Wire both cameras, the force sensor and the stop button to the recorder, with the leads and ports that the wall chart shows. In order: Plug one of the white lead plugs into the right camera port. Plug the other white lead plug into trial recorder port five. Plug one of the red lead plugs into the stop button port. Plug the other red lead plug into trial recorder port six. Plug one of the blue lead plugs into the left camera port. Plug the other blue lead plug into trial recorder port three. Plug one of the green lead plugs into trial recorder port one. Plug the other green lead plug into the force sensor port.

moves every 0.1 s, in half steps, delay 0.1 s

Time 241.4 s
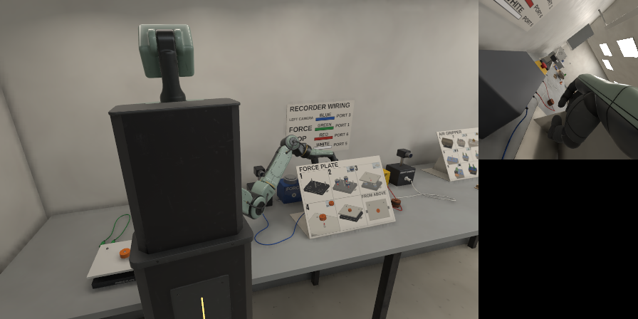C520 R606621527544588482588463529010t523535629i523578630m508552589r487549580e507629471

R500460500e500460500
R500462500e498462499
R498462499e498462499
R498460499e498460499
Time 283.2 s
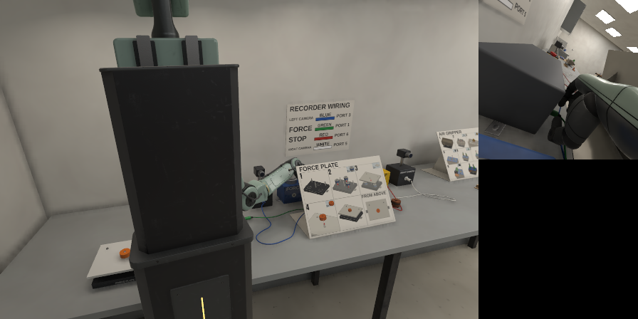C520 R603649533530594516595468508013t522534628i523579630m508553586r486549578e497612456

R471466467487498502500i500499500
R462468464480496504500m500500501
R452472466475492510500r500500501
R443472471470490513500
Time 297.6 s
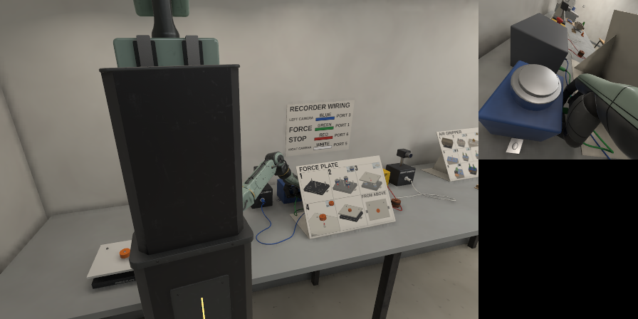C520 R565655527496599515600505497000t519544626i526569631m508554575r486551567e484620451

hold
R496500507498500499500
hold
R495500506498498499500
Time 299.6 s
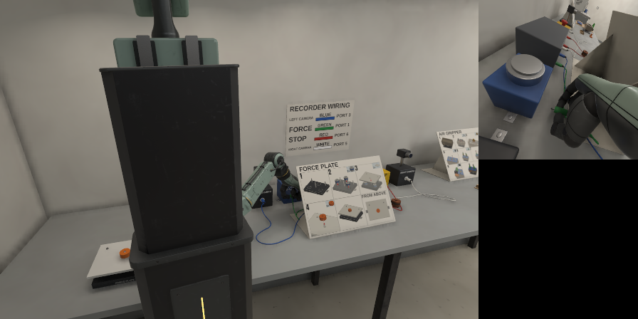C520 R556650516488598518599510513001t521542628i524569632m508555574r486552566e480624441

R459510480503464500500t502509496i502490494
R465518480500464494500t502510496i502489494
R467524480497466492500t503510496
R469528481496466489500
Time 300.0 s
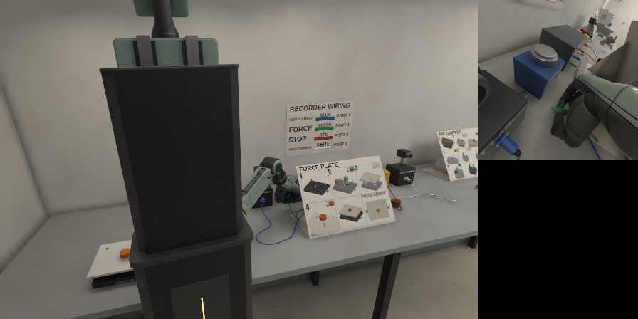C520 R547652512485598515592508539000t520542628i525568631m508555575r486552567e474627432

R472530481495468488500
R475530481495472488500
R479530484496478489500
R485528490498484493500t503509497i502490495
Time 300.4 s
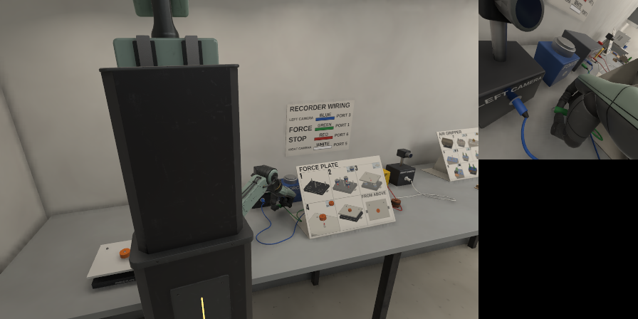C520 R542659507492599509581502559000t521542628i525568631m508555575r486552567e466630425

R493526496t502506498i501493496
R498524499500498500500t502504499i500494497
R500516500
R500510500i501494497
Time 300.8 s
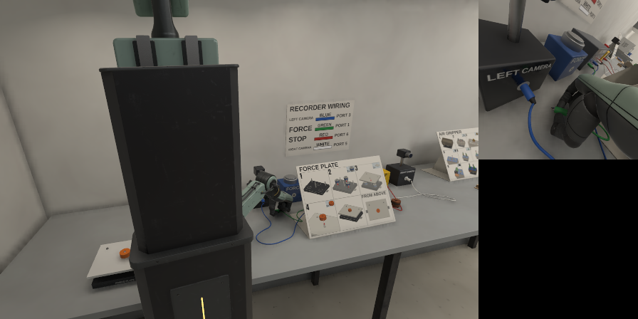C520 R540665506494600508578500563001t521541628i524568631m508555576r486552567e463630422

hold
Rt502506498i501494497
Rt502507497i501493496
Rt502509497i501492496
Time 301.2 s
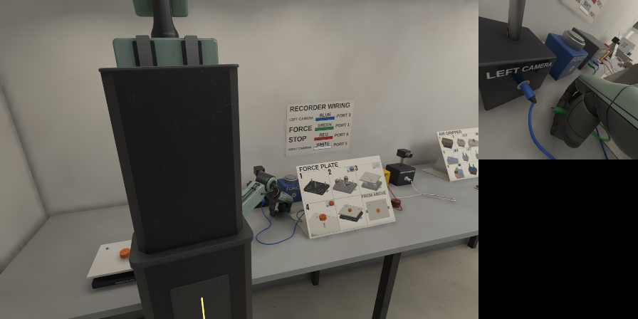C520 R540665506494599508578500563001t521541628i524568631m508555575r486552567e463630422

Rt502507498i501494497
R498502499t501502499i501498499
Rt500499500i500501500
Rt500499500
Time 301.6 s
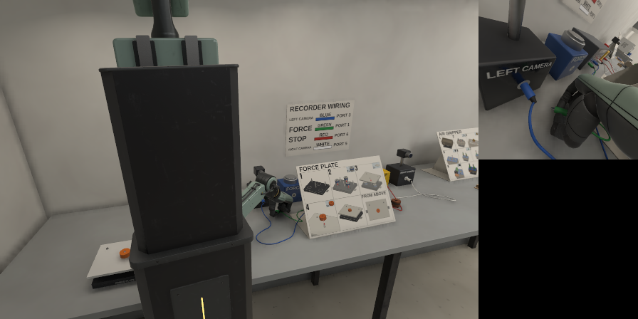C520 R540665506494599508578500563001t521541628i525569631m508555576r486552567e463630422

Rt500499500
Ri500501500
Rt500497500i499504500
Rt501493500i498510500m500499504r500498503
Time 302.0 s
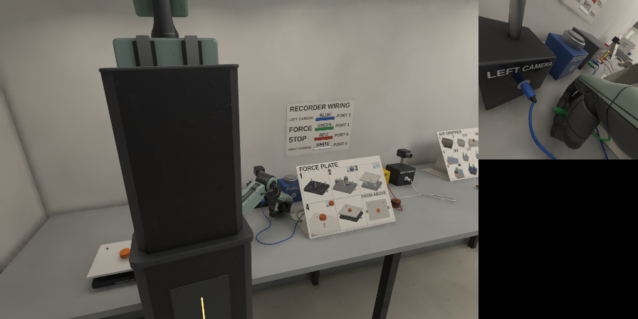C520 R540665506494599508578500563004t520539628i525569630m508555576r486552567e463630422

Rt502491502i498511500m500499507r500499506
Rt502494501i498510501m500500507r500499506
R500500500m499500507r500499507
Rt501502500i500499500m499499508r500497507
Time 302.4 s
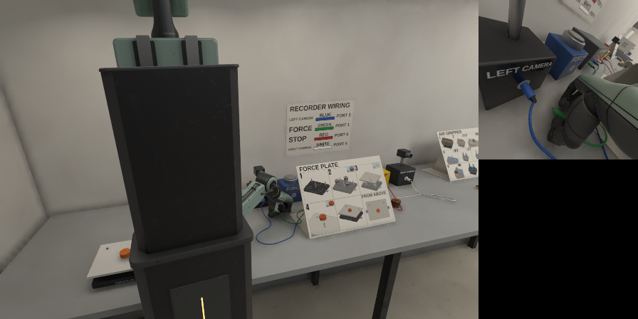C520 R540665506494599508578500563017t522531629i523581630m508554583r486551573e463630422

Rt500503499i500497499m500499505r500498504
Rt500507498i501493498m500499499r500500499
Rt501510497i502490497m500500496r500500496
R503496500500494500500m500500496
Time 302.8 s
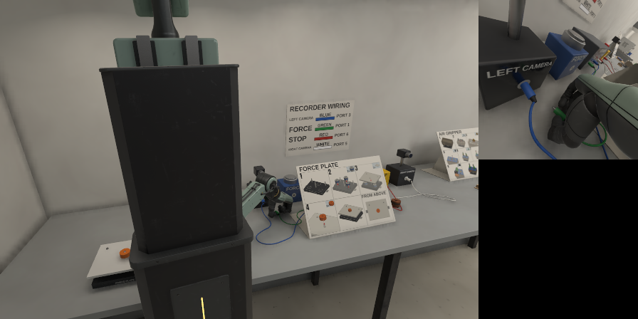C520 R540665506494599508578500563006t523538627i524574628m508552586r487549576e463630422

R507494498500488500500i501495499m500500496r500500497
R512490495498480499500t499494502i498507503m500499504r500500505
R515486492500474500500t499491504i498509504
R514488493500478500500t499492503m500499504
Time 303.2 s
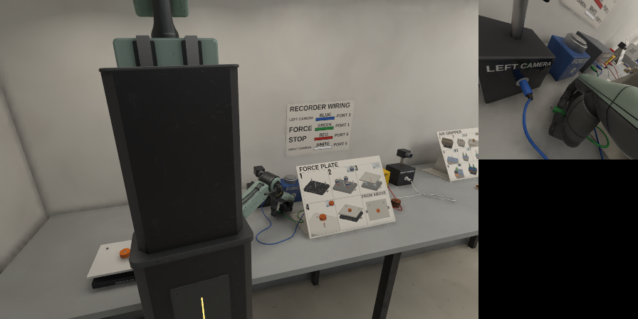C520 R542663505493600506570500572006t523538627i524575630m508552586r487548577e465630423

R510492495500486500500t500498501i500502500m500501502r500500501
R504496498500492500500i500499499
hold
hold
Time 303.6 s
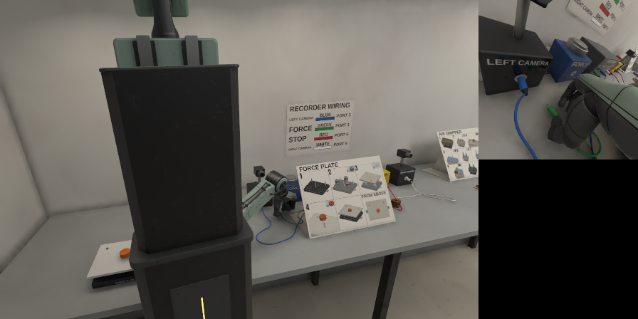C520 R544662504493600506562500578012t522534629i523579631m508552589r487548580e468630424

hold
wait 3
R498500499
hold
hold
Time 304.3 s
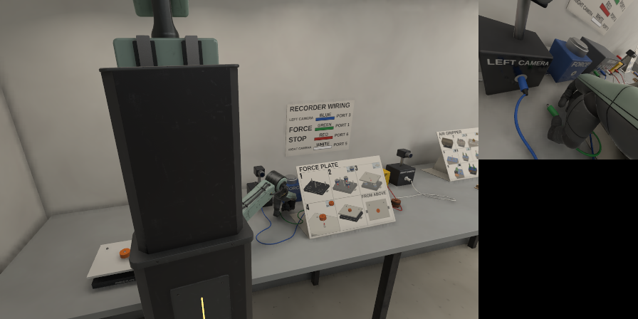C520 R544662504493600506563500578012t522534629i523579631m508552589r487548580e467630424

hold
R500500500500506500500
R500500500500510500500
R497500500500518500500
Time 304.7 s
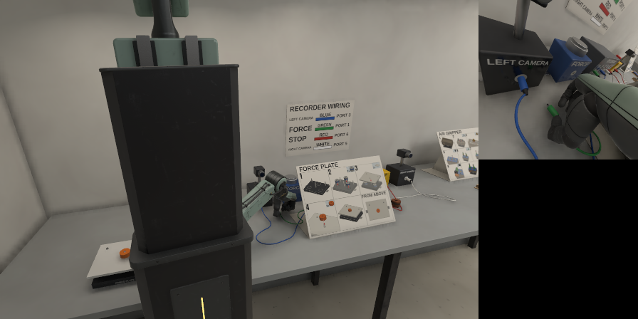C520 R544662504493600506564500577012t522534629i523579630m508552589r487548580e467630424

R496500499500526500500
R494500498500530500500
R496500499500530500500
R496502499500528500500
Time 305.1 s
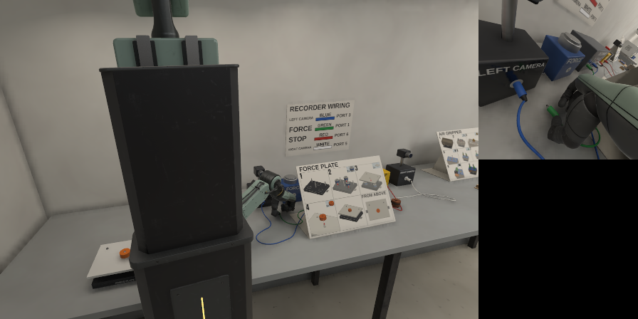C520 R543662504493600507577500564012t522534629i523579630m508552589r487548580e464630423

R497506500500524500500
R497510500500514500500
R498514499500508500500
R500512500
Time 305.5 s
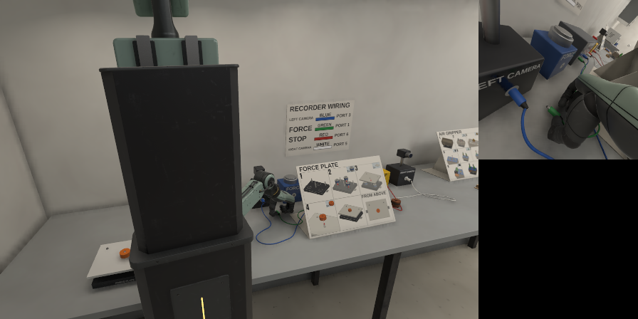C520 R542663504495599509587500550012t522534629i523579630m508552589r487548580e463630422

R500508500
R500504500
Rt500501500
hold
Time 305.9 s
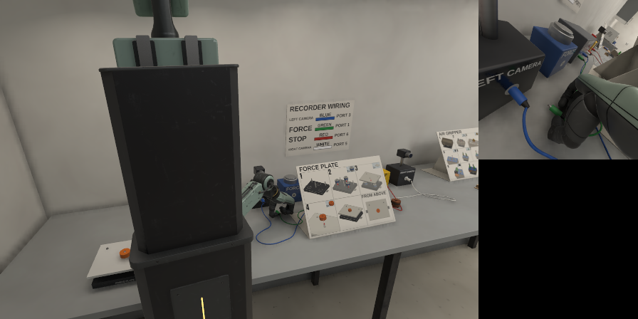C520 R542665504495599509587500549012t523534629i523579630m508552589r487548580e462630422

Ri500499500
hold
Rt499500500
hold
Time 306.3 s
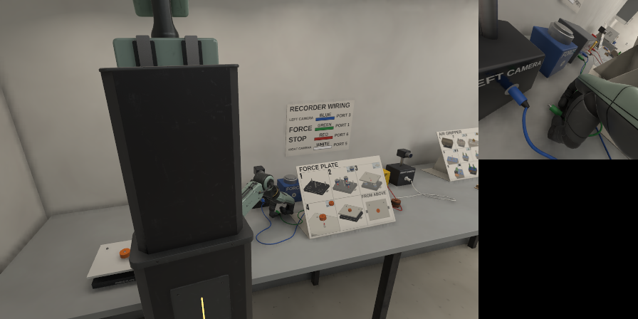C520 R542665504495599509587500549011t523535629i523578630m508552589r487548580e462630422

R498504499t500504500i501496500
hold
Ri500496500
R499504502t500502500i500496500
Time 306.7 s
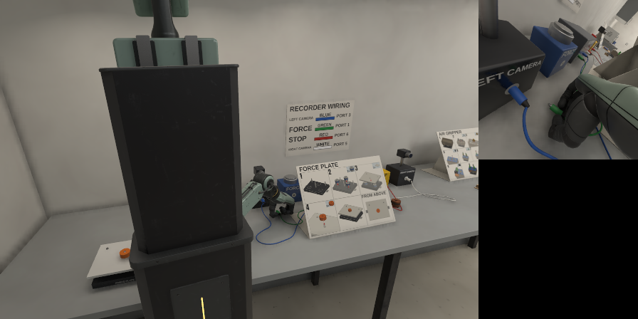C520 R542665504495599509587500549007t522538628i524575630m508552589r487548580e462630421

Ri500496501
R500504500t500501501i501496501
Rt500502501i501496501
R498506499t500500499i500499500
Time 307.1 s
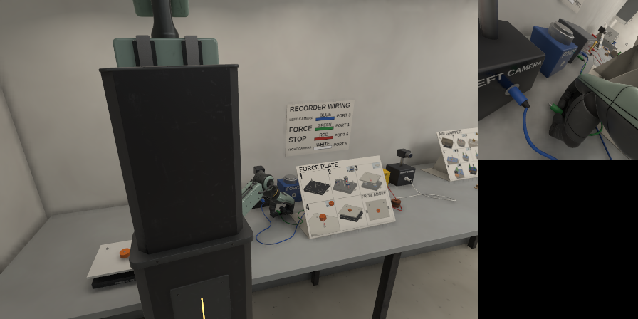C520 R542665504495599509587500549003t522539628i524571631m508552589r487548580e462630421

Rt500503498i500497498m500500498r500500498
Rt501506496i501494496m500500496r500500496
Rt501507497
Rt501508497i501493497m500500496r500500496
